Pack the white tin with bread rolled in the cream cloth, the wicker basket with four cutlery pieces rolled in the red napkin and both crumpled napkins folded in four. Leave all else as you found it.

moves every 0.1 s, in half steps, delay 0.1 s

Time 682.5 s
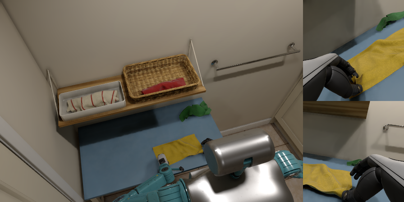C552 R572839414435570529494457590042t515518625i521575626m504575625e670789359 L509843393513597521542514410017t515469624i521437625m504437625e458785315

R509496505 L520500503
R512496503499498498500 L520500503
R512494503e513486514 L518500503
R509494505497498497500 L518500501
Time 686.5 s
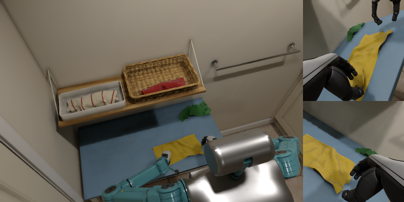C552 R572834411475597496467496594042t515519625i521575626m504575625e665777386 L509835391503600501479502402033t515477624i521429625m504429625e446771322

R486504492496500491500 L473502515498518506500
R486504492496498493500 L475502516499516504500
R488504492497498495500 L477502514499512504500
R492502498499500496500
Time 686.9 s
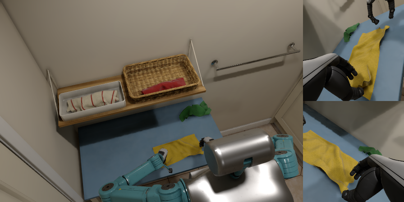C552 R569835410480598493466499594042t515519625i521575626m504575625e661779388 L505835394500600500469500405033t515477624i521429625m504429625e444766324

L495500503499502502500
R500500500
hold
hold
R500516500499500502500 L507506496500510500500i500501500
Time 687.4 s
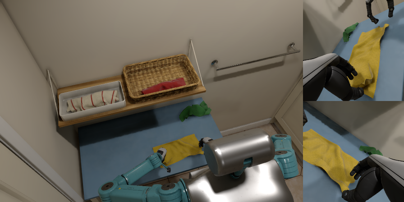C552 R569835409481598493466500594042t515519625i521575626m504575625e660779389 L504835394500600500468500405033t515477624i521429625m504429625e444766324

R502532501 L517512492501518498500m500501500
R502534501 L516514494501518498500
R500528500 L512512495500512500500
R500520500 L507512498500506500500
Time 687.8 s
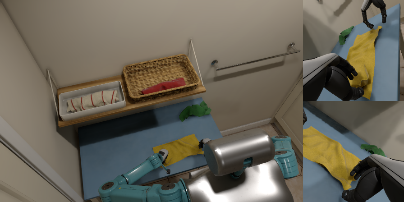C552 R569841410480598493467500594042t515519625i521575626m504575625e660781387 L506838393500600500459500409032t515477624i521430625m504430625e444766325

R500514500 L502514499
R500510500 L500514500
R500508500 L500514500
R500506500 L500510500
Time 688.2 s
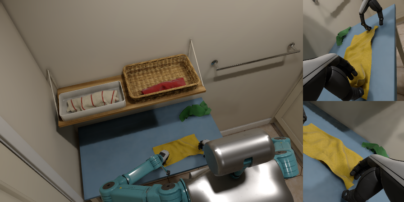C552 R569844410480598493466500594042t515519625i521575626m504575625e659782386 L507840393500600500457500410032t515477624i521430625m504430625e445768325

R501504498 L500506500
R501502496 L500504500
R502500494
R504500493
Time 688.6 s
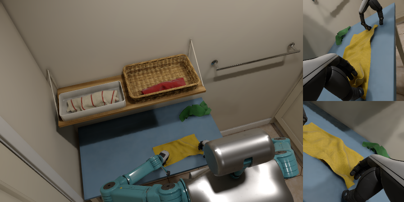C552 R569844409480598493466500594042t515519625i521575626m504575625e660782386 L507842392500600500457500410032t515477624i521430625m504430625e446768325

R505500491 Lt501499500i500501500
R503500488 Lt501496500m500501500
R504500485 Lt500499500
R507500483
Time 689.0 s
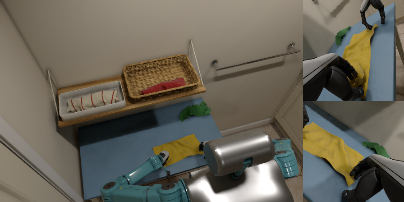C552 R570844407480598493466500594042t515519625i521575626m504575625e660783384 L507842392500600500457500410029t515475624i521431625m504430625e446768325

R507500483e506496500
Re503496503 Lt500501500
R501500498
hold
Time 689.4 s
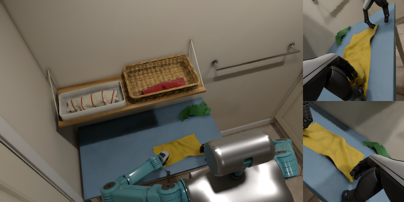C552 R571844404480598493467500594042t515519625i521575626m504575625e661782384 L507842393500600500457500410030t515476624i521431625m504431625e445768325

hold
R497500503498500499500t500503500i500497500m500497500 Lt500498500i500501500m500501500
R494500507t500505499i500496499m500498499 Lt501495499i500502500
R492500508t501517497i500489498m500494499 Lt500498500i500501500m500502500
R492500508t502522494i499486497m500492498 Lt500497500i500501500
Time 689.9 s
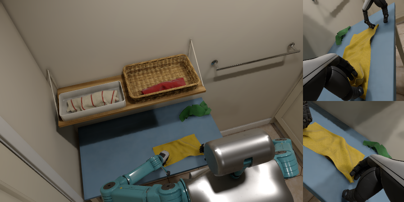C552 R570844405480598492467501594035t515523624i521572625m504573625e660782385 L507842393500600500457500410026t515473624i521432625m504432625e445768325

R494500507t500498501i500501501m500499501 Lt501486496i500508498m500505498
Rt499495503i500501502m500497501 Lt500498500i500504500m500503500
R498500501t499494503i501501502m500497501 Lt500493498i500504499m500503499
Rt500502500i500495500m500495500 Lt499505502i500497501m500500501
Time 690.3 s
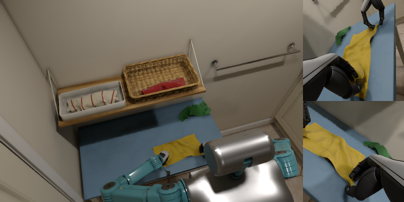C552 R569844406480598492466501594024t515529624i521567626m504568625e659782385 L507842393500600500457500410015t516466623i521437624m504435625e445768325

Rt500503500m500495500 L498500499500502500500t500502501i500499501
Rt501513497i499492498m500497499 Lt501493498i500505499m500503499
Rt500501500i500499500m500499500 Lt500501500i500502500m500502500
Rt500506498i500495499m500497499 Lt500495499i500503499m500502499
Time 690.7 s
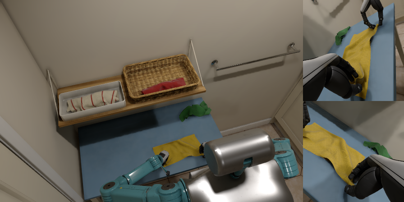C552 R569844406480598492467501594010t516536623i521560625m504562625e659783385 L507842392500600500456500410011t516464623i521439624m504437624e445768325

Rt501511496i500491497m500495498 Lt499505502i500498501m500500501
Rt501516494i500488496m500493498 Lt500499500i500501500
Lt500503501i500499501m500500501
Rt501514494i499491496m500496499 Lt500498500i500501500m500501500
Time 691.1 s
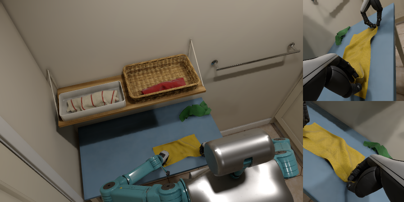C552 R569844406480598492467501594000t516542621i521555624m504557623e659783385 L507842392500600500457500410012t515466623i521439625m504438625e445768325

Rt502517493i499488495m500496499 Lt501490497i500506498m500504498
Rt502516494 Lt500501500i500501500m500501500
Rt502514494i499488496 Lt500495498i500504499m500502499
Rt501512495i499489496 Lt501490497i500507498m500504499
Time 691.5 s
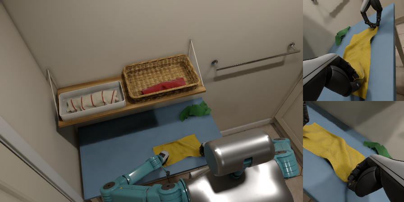C552 R569844406480598492467501594000t516543622i521556624m504554623e659783385 L507842392500600500457500410007t516462623i521442624m504440625e445768325

Rt500509497i499491497m500499500 Lt502485495i499509497m500505498
Ri499490497 Lt502485494i499510496m501506498
Rt501511496m501498500 Lt502483492i499513495m501506498
R498502499t502515494i499487495m501496499 Lt503480490i500515494m500506498
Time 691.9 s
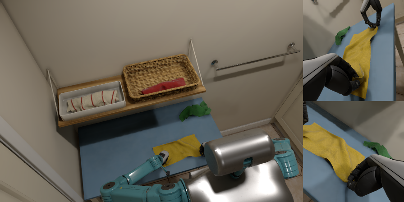C552 R569844406480598492467501594000t516542622i521556625m504554623e659783385 L507842392500600500457500410000t516458622i520443624m504445623e445768325

Rt503527486i499479490m501492496 Lt503478489i500516493m500505498
Rt504530484i499477489m500491496 Lt503479490i499516493
Rt504530483m500491495 Lt504477488i497518492m500505498
Rt504530483i499476488m501491495 Lt505475487i497520491m500507497
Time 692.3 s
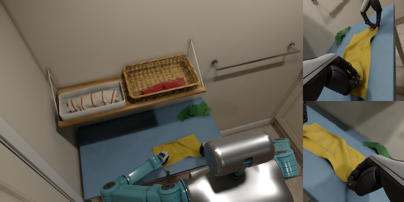C552 R569845406480598492467501594000t516543622i520556625m504552623e659783385 L507842392500600500457500410000t514454621i522445624m504447622e445768325

Rt505530483i499475488m501495498 L500502500t506475486i498521490
Lt507474485i500522489m501508496
Li500523489
Rt505530483i498474487m500497499 Lt507475486i498520490m501509496
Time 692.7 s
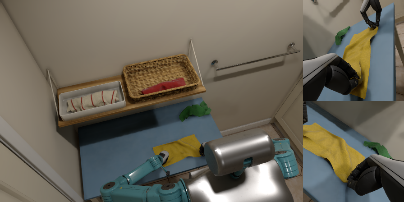C552 R569845406480598492466501594000t515544622i521556625m505546620e659783385 L507842392500600500457500410000t513452620i522447623m504447623e445768325

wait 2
Rt505531483
Li499519490
Ri498473487
Rm500497498
Lt507476486
Rt505531482 Lm500511494
R502496501 L499496502498498499500
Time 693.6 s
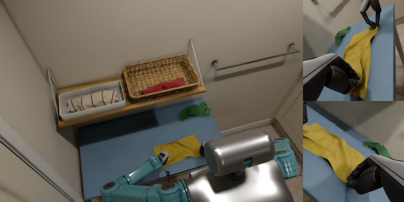C552 R569845406480598492466501594000t515544623i521556626m505546621e659783385 L507842392500600500457500410000t512451620i521448623m504445624e445768325

R503488503 L497488503499494498500
R504482507499502502500 L496482505499492498500m502511495e495488503
R504480509 L495482505499490496500
R501478511499500502500 L493480509497490495500
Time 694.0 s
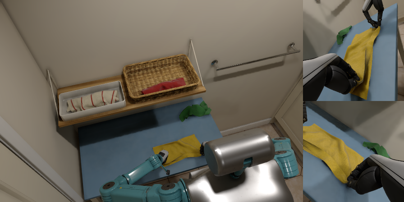C552 R570842407479598492467501594000t515544623i521556626m505546621e660781386 L506839393502600499460500408000t511451619i520449623m503445624e445766325

R500478515 L491480510497488495500
R497476518499500502500 L490478514497488495500
R497472520501500504500 L490476514498486493500
R493466525 L487472517498484493500
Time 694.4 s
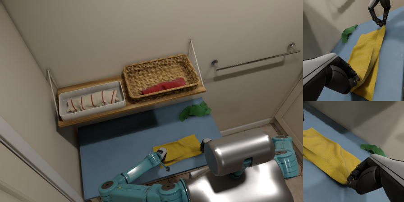C552 R569837410478597492467500594000t515544623i521556626m505546621e661779388 L505835395506600497468499405000t511451619i520449623m503445624e444764325

R489462532499498502500 L486468521500482494500
R482456543499498502500 L482464528500480492500
R477452554499496504500e483472537 L480460536498478491500m502511494
R470450564499494502500 L476458541498476491500
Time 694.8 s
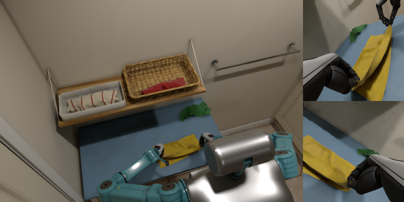C552 R566829418476597492466500594000t515544623i521556626m505546621e659774393 L502828400512599498482500402000t511451620i520449623m503446624e443762326

R467452574499492502500 L474460547500476492500
R467458574499494504500 L472470548500478492500
R467472572499496504500 L474478549501480490500
R469484568499496502500 L474488547500482492500
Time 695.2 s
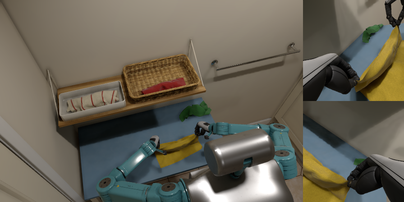C552 R560819433475596490462500592000t515544623i521556626m505546621e653769401 L496820410518598500498500400000t511451619i520449623m504445625e443761329

R472494565499496502500e462484525 L473496546500484492500
R475500561e463486521 L475500545500486494500
R476504558499500502500e462490516 L476502543502486494500
R477504554499500502500 L478502542502488494500
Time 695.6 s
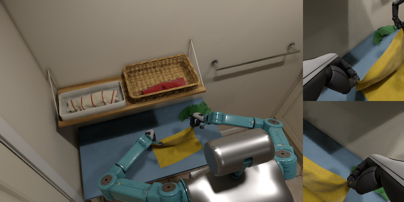C552 R554818446474596488459500591000t515544623i521556626m505546621e644766406 L491819420524597502509499400000t511450619i520449623m504445625e445762333

R478506550 L479504540502490494500
R479508546501500502500 L481504538502492494500
R480510542 L482504536501492496500e506498522
R482510541499500502500 L482504534501492496500
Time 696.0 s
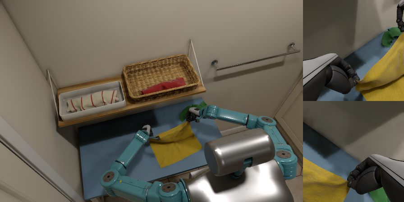C552 R548820457473595488459500591000t515544623i521556626m505546621e636766408 L487820429528596504517500401000t511450619i520449623m504445625e447762338

R483512539499500502500 L483506533501494496500
R488510530 L487504525
R494506513 L492502512502498499500
R499502504 L497500503
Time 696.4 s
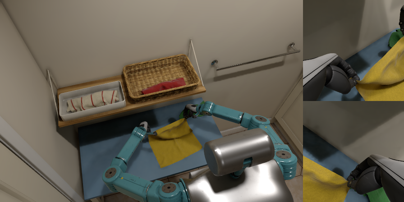C552 R546822463472595487459500591000t515544623i521556626m505546621e631766409 L484821434530595506519500402000t511450619i520449623m504445625e448762341

hold
hold
hold
hold
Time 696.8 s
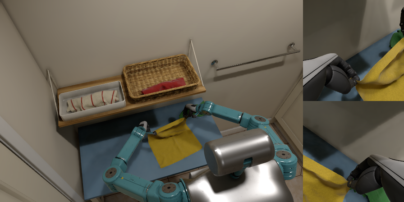C552 R546822464472595488459500591000t515544623i521556626m505546621e631766409 L484821435530595506520500402000t511450619i520449623m504445625e448763340

hold
hold
hold
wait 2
R495510511 L495508511498500499500
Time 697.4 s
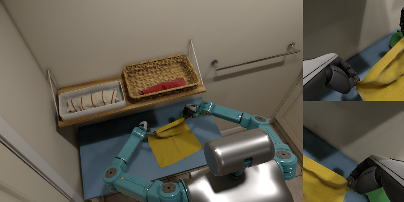C552 R546822464472595488459500591000t515544623i521556626m505546621e631766409 L484821435530595506520500402000t511450619i520449623m504445625e448763340

R492520523 L488516520
R491522525500498500500 L488520522
R492518521 L489518518
R494514515 L492512514
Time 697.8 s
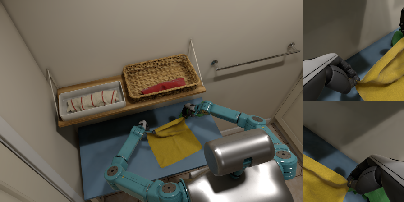C552 R544826468472595487458500591000t515544623i521556626m505546621e625766409 L482824438530595505520499402000t511450619i520449623m504445625e450764344

R495512511 L493510510
R496510507
R499504502
R505492491501502502500 L505492491502498501500
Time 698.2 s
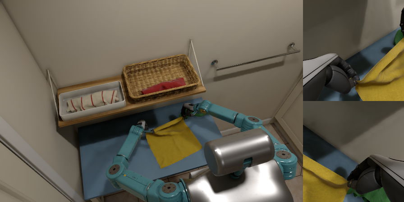C552 R543828470472595487458500591000t515544623i521556626m505546621e622767408 L481826440530595506520499402000t511450619i520449623m504445625e451764345

R510484478503502503500 L510484478504498501500
R518478466506502502500e554500499 L516476465506498502500
R520474458508502502500e562500494 L520474458508498500500
R523478455509504505500 L521480454510496501500
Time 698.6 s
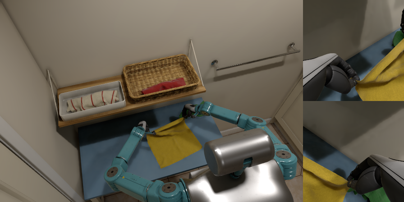C552 R546824465471595491460496591000t515544623i521556626m505546621e632767408 L483822435529595509521503402000t511450619i520449623m504445625e448764338

R524486453509504505500 L522486452512496503500
R524492451511504505500 L522490450512496503500
R525496449513504506500 L525496449514496502500
R522502450514504508500 L525502449516494502500
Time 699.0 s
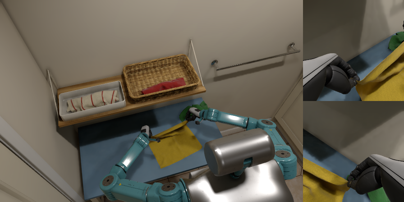C552 R551821455467594499463488592000t515544623i521556626m505546621e644772403 L488819425527595518524512404000t511450619i520449623m504445625e445766328

R521506454514504508500 L524506453516494502500
R520514458515506506500 L521512454516494502500
R520520460513506506500e527530462 L521520456515496504500
R519524462513504506500e525528461 L520524458513496504500e509522461
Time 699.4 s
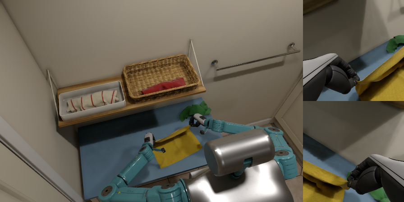C552 R555823445462592511467476591000t515544623i521556626m505546621e652779394 L493821415524592530527523407000t511450619i520449623m504445625e446771318

R517524461513504506500e524528459 L520524460514496502500m500512494e511520461
R517526461511504505500 L519528462512496501500
R517526463511504505500 L517530463512496503500
R516528465509504505500 L516530465510496503500
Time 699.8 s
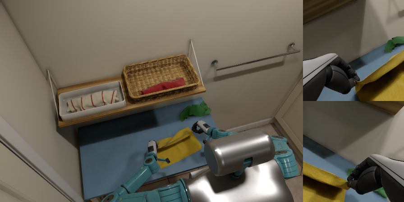C552 R559828438459589520471467590000t515544623i521556626m505546621e656784385 L496826407522589539529532410000t511450619i520450623m503445625e448776310

R515526469507502504500 L515528469510498503500
R512524472507502504500 L514526473508498502500
R511522476508502502500 L511526474508498502500
R510522478506502502500 L510522478506498502500
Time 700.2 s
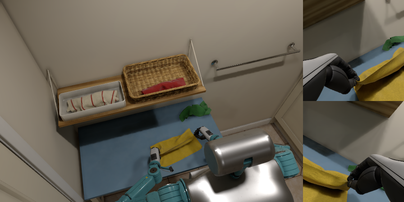C552 R561833431457586526474461588000t515544623i521556626m505546621e658789377 L499832401519587545530539413000t511450619i520450623m503445625e452780303

R510520480505502504500 L510520480506498502500
R509520482 L509518482
R507518481504502501500 L509518482504498501500
R506516485504502501500e502506484 L506516485504498501500
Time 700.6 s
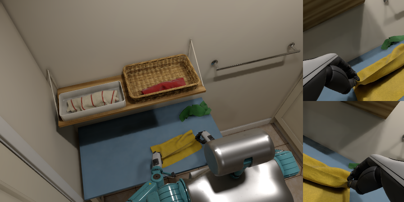C552 R564838427456585530476457587000t515544623i521556626m505546621e659791372 L502837396518585549531542415000t511450619i520450623m503445625e455783299

R506516487504502501500e503506488 L506514487504498499500
R505510491e502504492 L504508493t509476487
hold
Li499518491
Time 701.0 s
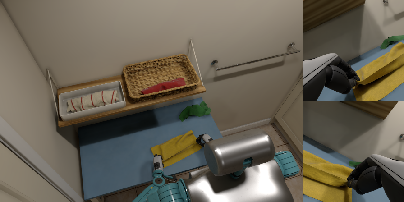C552 R564840425456584531477455586000t515544623i521556626m505546621e660792370 L502838395518584551532544416000t511450620i520450623m502445625e457784297

R499500502 Lt509476486
Lm502513493
hold
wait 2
R504496493503502503500 L502500494506498502500
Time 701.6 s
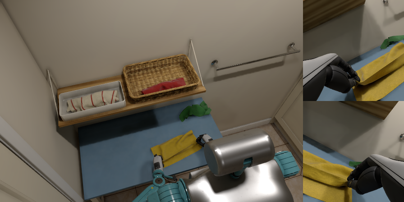C552 R564840425456584531477455586000t515544623i521555626m505546621e660792370 L502838395518584551532544416000t510450620i521451623m501445625e457784297

R510492486509502505500 L503498488510496503500
R511492482511504505500 L506498485512496503500e510506486
R511494482513504506500 L506498487513496504500
R509498482513506506500 L506502487515496504500
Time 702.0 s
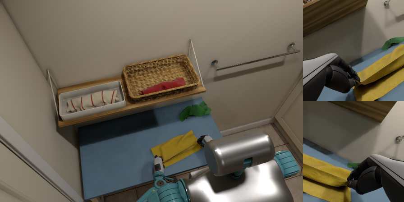C552 R566838423454581537480450584000t515544623i521555626m505546621e662793365 L503838393515581557533550420000t510450620i521451623m501445625e459785294

R509500482515506506500 L506502485515494504500
R509504484515506506500 L506506487516494502500
R508510486513504506500 L505510489514496502500
R505514489511504505500 L505514491512496503500
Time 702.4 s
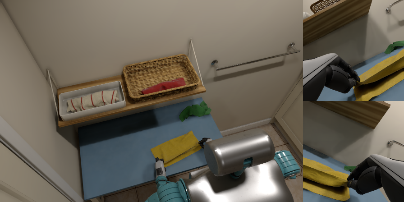C552 R568838419452574547485441579000t515544623i521555626m505546621e661795358 L504839390511574566534560427000t510450620i521451623m501445625e463788291

R504516493511504505500 L505514491512496503500
R502516492509504505500 L502516492510496501500
R502514494507502504500 L502516494508498500500
R501510498
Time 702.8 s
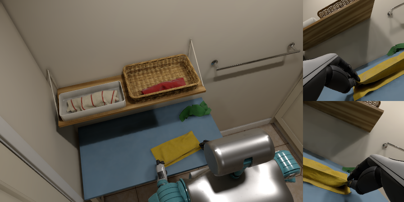C552 R568841418451569553490435575000t515544623i521555626m505546621e659797356 L505841389508569572535565433000t510450620i521451623m501445625e467791291

hold
hold
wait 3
Rt505528485i498475488m500498499 Lt509478488i498515492m503512494
Rt503517492i499484493m500503501 Lt507490495i499507496m503507496
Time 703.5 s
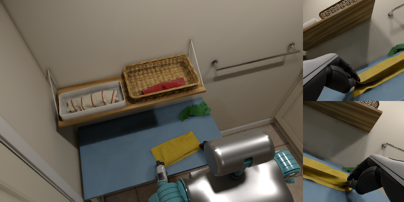C552 R569842418450568554490434574000t515544623i521555626m505546621e659797356 L505842389508568573535566434000t511450620i521452623m502445625e467791291

Rt501500500i500496498m499509504 Lt505506503i499496501m502501499
R501500498t500492501i499501499m499511504 Lt504513504i500492502m502498500
Rt500491502 Lt505516505i500491503m501499500
Rt500492502i499501500 Lt506516505i500492502
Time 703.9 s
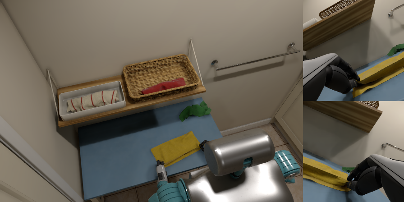C552 R569842418451568554490434574002t515539624i521556625m504556625e659797356 L505842389508568573535566434001t513460623i521445625m504443626e467791291

Rt500495501i500504501m500504501 Lt503510502i500494501m500498500
Ri500503500 Lt500503500i500498500
R500498500t500499500i500502500 Lt499499500
hold
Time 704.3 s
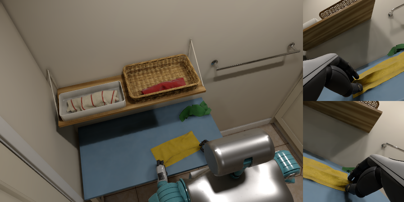C552 R569842418450568554490434574010t515534625i521559625m504560626e659797356 L505842389508568573535566434012t516467625i521440626m504441626e467791291

Rt500499500i500502500m500501500 L502500499t499500500i500499500m500498500
hold
R501500498m500501500
hold
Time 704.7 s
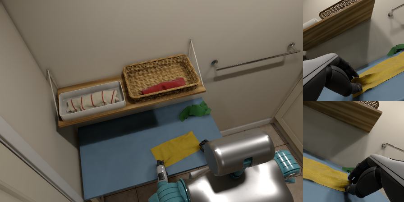C552 R569842418450568554490434574013t515533625i521561625m504561626e659797356 L505842388508568573535566434013t515467625i521439626m504439626e467791290

Rt500499500i500501500m500501500 Lt500501500i500499500m500499500
L501498498
hold
hold
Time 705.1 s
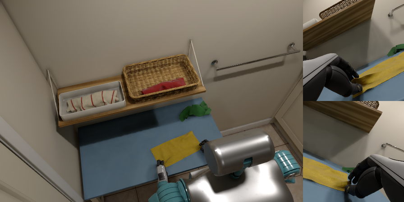C552 R569842417450568554490434574014t515532625i521562625m504561626e659797356 L505842388508568573535566434015t515468625i521438626m504438626e467791290

R502500501 L498500499
R504500501 L495500496
R510498501t500499500m500501500 L491500493
R514498502 L488500492
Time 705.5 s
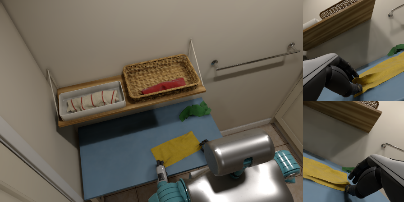C552 R570842418450568554490434574015t515532625i521562625m504562626e660797356 L504842387508568573535566434015t515468625i521438626m504438626e467790290

R517500505 L484498489
R521500506 L481498486
R519500505 L482500489
R510500503
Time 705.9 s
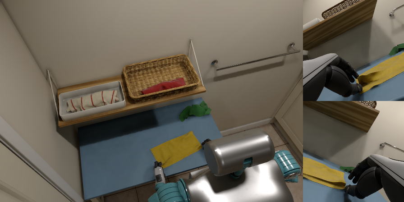C552 R574841419450568554490434574016t515531625i521562625m504562626e663795356 L501842385508568573535566434015t515468625i521438626m504438626e464788289

R504500501
L500500500
hold
hold
R508496502i500501500 L491498495t500501500i500499500m500499500
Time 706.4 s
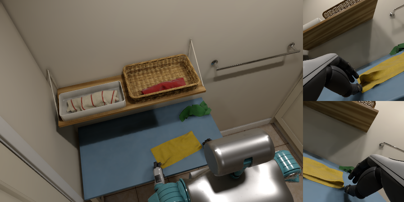C552 R574841419450568554490434574016t515531625i521562625m504562626e663795356 L500842385508568573535566434015t515468625i521438626m504438626e464788288

R515492506t501499500m500501500 L484496491
R519490507i500501500 L480494490i500499500m500499500
R519490507t500499500i500501500m500501500 L483494493i500499500
R519490507t500499500i500501500 L487492494t500501500m500499500
